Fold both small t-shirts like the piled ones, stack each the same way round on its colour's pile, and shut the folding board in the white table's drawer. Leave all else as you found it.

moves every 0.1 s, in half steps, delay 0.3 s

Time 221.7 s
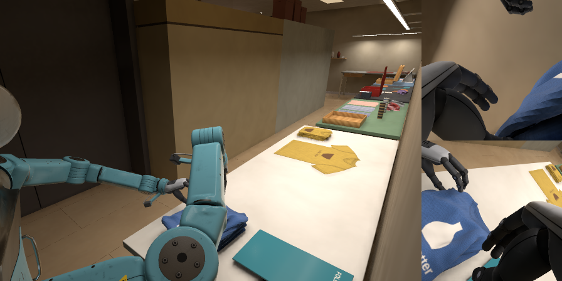C520 R498596399497600492532508594024t515527625i521566625m504567625e486567311 L483632451579557480444582514050t514486625i521420625m504420625e366601456

hold
hold
hold
hold
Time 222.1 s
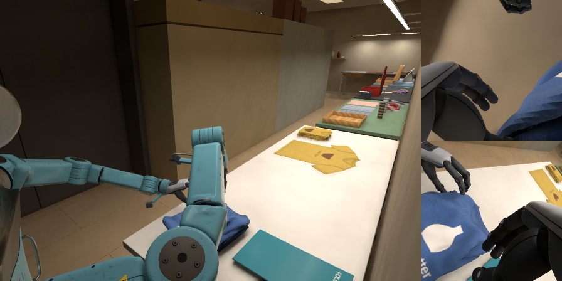C520 R498596399497600492532508594024t515527625i521566625m504567625e486567311 L484632450579557480444582514050t515486625i521420625m504420625e367601455

L494500503
L490500504
L486500509
L480498512t499500499
L476498516
L472498517t499500500
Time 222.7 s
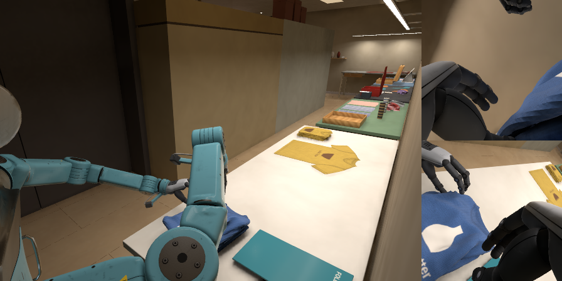C520 R498596399497600492532508594024t515527625i521566625m504567625e486567311 L483632451579557480444582514050t516486625i521420625m504420625e366601456

L469498518
L469496518
L471496516
L469498512
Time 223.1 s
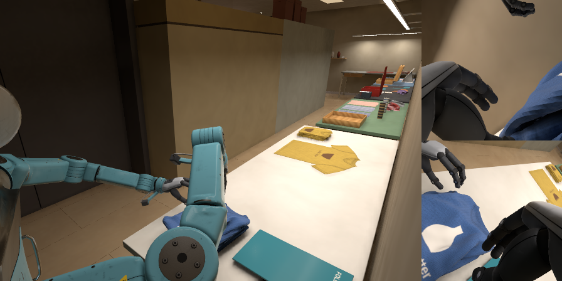C520 R498596399497600492532508594024t515527625i521566625m504567625e486567311 L477631455579557480444582514050t515486624i521420625m504420625e361599457

L468498510
L469496512
L472496512
L476498510
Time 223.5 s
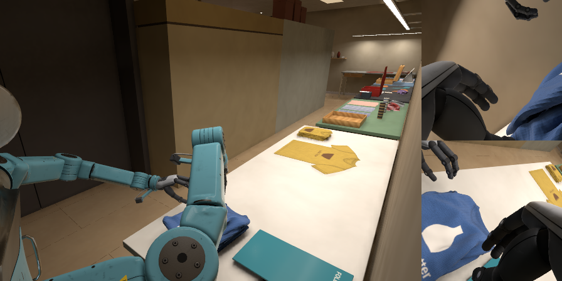C520 R498596399497600492532508594024t515527625i521566625m504567625e486567311 L471630458579557480444582514050t515486624i521420625m504420625e355597459

L482500507
L487498504
hold
hold
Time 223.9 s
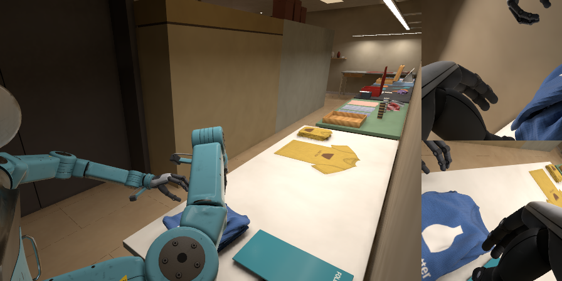C520 R498596399497600492532508594024t515527625i521566625m504567625e486567311 L465630460579557480444582514050t515486624i521420625m504420625e350596459

hold
R498498493500504500500t500495500i500505500m500505500 L499492499501498504500t500495500i500505500m500504500
R494496486500506500500t500494500i500506500 L494484497503494508500
R490492476500508500500m500505500 L490472496502490513500t500495500i500505500m500504500
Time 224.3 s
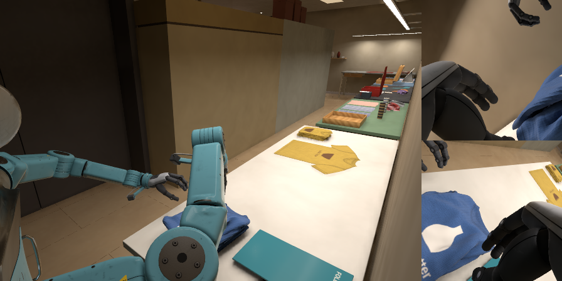C520 R498596399497600492532508594024t515527625i521566625m504567625e486567311 L464630460579557480444582514050t515486624i521420625m504420625e350596460

R487492471500512500500 L486464495500486517500t500496500i500504500m500504500
R485490463500516500500 L483454492502484521500i500502500m500501500
R482486458499518501500 L481446490503482525500t500490498i500506499m500503500
R485484455499518501500 L481440485503482528500t500499499i501500500m500500501
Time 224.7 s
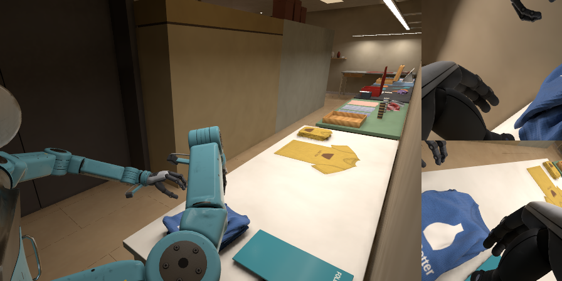C520 R497595395497600492537508593035t515522625i521572625m504572625e487567307 L462626460576563485438577511041t515481625i521426625m504424625e344591461

R488484455499518499500 L484438479502480527500t500494499i500504500m500503500
R495484459500518500500 L488444478500480525500t500504501i500498501m500501500e496440504
R499484466500516500500 L494452477499482527500
R502486472499516501500 L498462476495482528500
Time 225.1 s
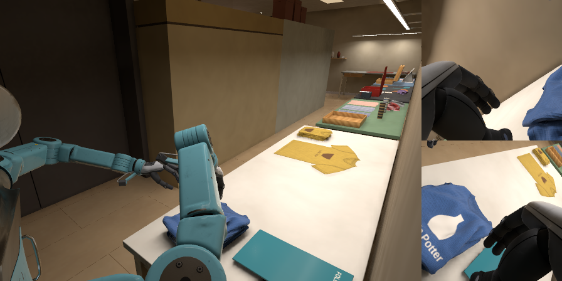C520 R493592386496600493549509587036t515521625i521572625m504573625e489566299 L458614458564577496423564503032t515475623i521429625m504427625e338576463

R504488473499514501500 L502466474493482530500
R507488476500514500500 L505464472492482528500
R509488476500514500500 L505458466493484527500
R509488476500514500500 L505456466493484527500
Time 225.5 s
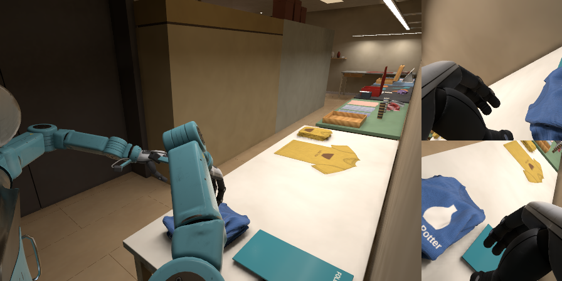C520 R493589379495600493559509580036t515521625i521572625m504573625e489564294 L456605453548588502413547490035t515478624i521428626m504428625e342568464

R509488476500514500500 L506456465495482528500
R512486476500514500500 L505456463493482527500e562446490
R514486474499514501500 L505458463493482527500
R511486474499514501500 L505458466492482528500
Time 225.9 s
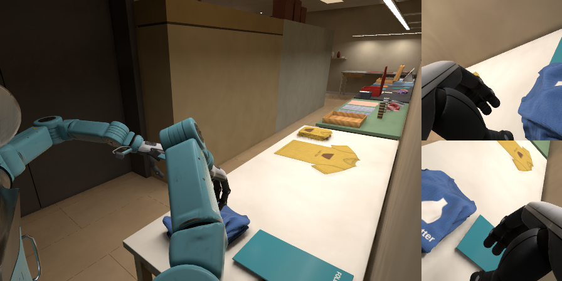C520 R495586374494600494567508573036t515521625i521572625m504573625e490563290 L456597446528596502407528477035t515478624i521428626m504428625e353560463

R511486474500514500500e498484482 L505458466493482527500
R511488477499512499500 L504462467495486526500
R510490481500510500500 L504468473496488521500
R507492487500508500500 L504476482496490516500
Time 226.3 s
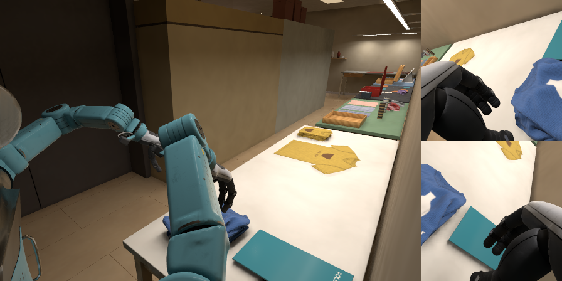C520 R498583368493600494576509565036t515521625i521572625m504573625e489561287 L456587437505600499408505462035t515478624i521428626m504428625e365549460

R504494490 L503484486497492511500
R503496494500502500500
L500498497
hold
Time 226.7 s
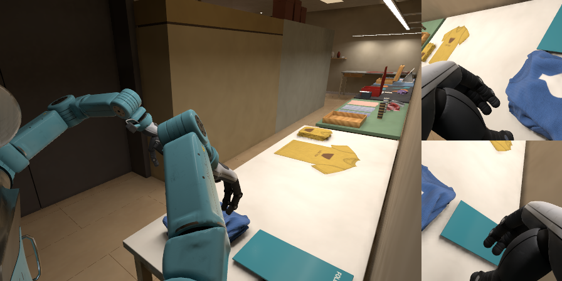C520 R499581364493600495579509560036t515521625i521572625m504573625e489560285 L457581433493600496411493456035t515478624i521428626m504428625e373543456

hold
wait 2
B500504497
B500510493
B499517488
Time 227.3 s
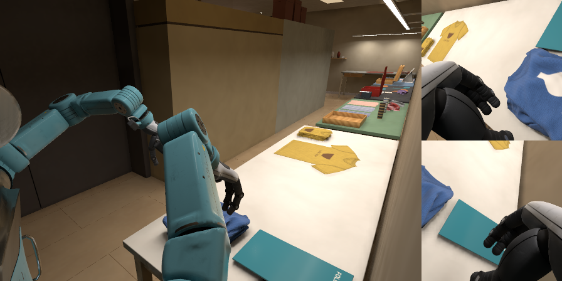C520 R499581364493600495580509560036t515521625i521572625m504573625e489559285 L456581432492600496411491455035t515478624i521428626m504428625e374543455

B499524483
B500531478
B500537474
B499542470
